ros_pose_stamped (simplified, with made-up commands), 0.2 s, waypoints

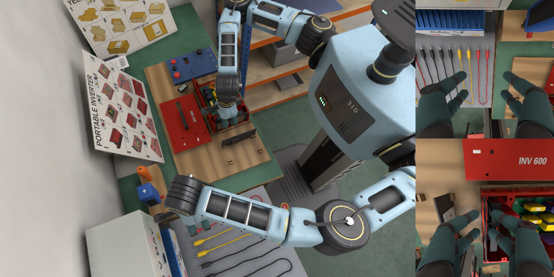R 388 -190 77, 0 -3 -100, 1 -100 3, 18, tips 19 -17 131, 19 18 130, -19 14 130, -19 -16 131. L 601 117 182, 0 0 -100, 2 -100 0, 60, tips 19 38 131, 19 -38 131, -19 -38 131, -19 37 131. Base. Camera 563 249 896, -9 -43 -90, -94 33 -6
right_pose: {position: {x: 0.3876, y: -0.1903, z: 0.0775}, orientation: {x: 1.000, y: 0.003, z: 0.000, w: 0.017}}
right_gripper: {position: 0.0184}
right_thumb: {thumb_x: 0.0187, thumb_y: -0.0165, thumb_z: 0.1313}
right_index: {index_x: 0.0186, index_y: 0.0181, index_z: 0.1304}
right_middle: {middle_x: -0.0186, middle_y: 0.0137, middle_z: 0.1302}
right_ring: {ring_x: -0.0186, ring_y: -0.0161, ring_z: 0.1311}
left_pose: {position: {x: 0.6012, y: 0.1171, z: 0.1819}, orientation: {x: -1.000, y: -0.009, z: 0.000, w: 0.001}}
left_gripper: {position: 0.0604}
left_thumb: {thumb_x: 0.0186, thumb_y: 0.0383, thumb_z: 0.1313}
left_index: {index_x: 0.0186, index_y: -0.0383, index_z: 0.1309}
left_middle: {middle_x: -0.0186, middle_y: -0.0377, middle_z: 0.1311}
left_ring: {ring_x: -0.0186, ring_y: 0.0374, ring_z: 0.1307}
base: {forward: 0.0000, left: 0.0000, turn_left: 0.000}

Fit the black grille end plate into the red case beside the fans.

right_pose: {position: {x: 0.3874, y: -0.1913, z: 0.0927}, orientation: {x: 1.000, y: 0.002, z: 0.000, w: 0.017}}
right_gripper: {position: 0.0211}
right_thumb: {thumb_x: 0.0187, thumb_y: -0.0169, thumb_z: 0.1305}
right_index: {index_x: 0.0186, index_y: 0.0194, index_z: 0.1313}
right_middle: {middle_x: -0.0186, middle_y: 0.0183, middle_z: 0.1313}
right_ring: {ring_x: -0.0186, ring_y: -0.0166, ring_z: 0.1311}
left_pose: {position: {x: 0.6013, y: 0.1162, z: 0.1819}, orientation: {x: -1.000, y: -0.009, z: 0.000, w: 0.001}}
left_gripper: {position: 0.0602}
left_thumb: {thumb_x: 0.0186, thumb_y: 0.0381, thumb_z: 0.1313}
left_index: {index_x: 0.0186, index_y: -0.0383, index_z: 0.1306}
left_middle: {middle_x: -0.0186, middle_y: -0.0379, middle_z: 0.1311}
left_ring: {ring_x: -0.0186, ring_y: 0.0370, ring_z: 0.1307}
base: {forward: 0.0001, left: 0.0000, turn_left: 0.000}
